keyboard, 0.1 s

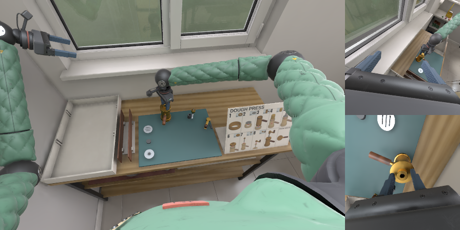R -41 710 601, 0 100 0, -55 0 83, 42. L -447 367 636, 72 51 47, 54 2 -84, 110. Camera 850, 0 80 60, 100 0 0

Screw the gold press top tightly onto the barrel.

R> q11
